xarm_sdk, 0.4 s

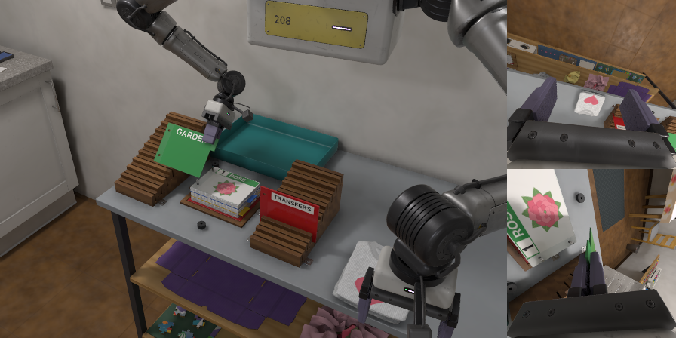R -46 -327 198, 69 -8 -72, 72 -9 69, 2. L 536 289 387, 0 0 -100, 0 -100 0, 94. Base. Camera 1016 275 943, -75 -33 -57, -40 92 0
right.set_servo_cartesian([-46.1, -327.0, 198.0, 136.3, -0.2, 83.0])
right.set_gripper_position(22)
left.set_servo_cartesian([535.9, 289.3, 386.7, 180.0, 0.0, 0.0])
left.set_gripper_position(850)
base.move(0.0, 0.0, 0.0)

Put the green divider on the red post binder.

right.set_servo_cartesian([-62.4, -261.3, 154.1, 118.3, 0.0, 83.0])
right.set_gripper_position(1)
left.set_servo_cartesian([535.8, 289.4, 386.7, 180.0, 0.0, 0.0])
base.move(0.0, 0.1, 0.0)
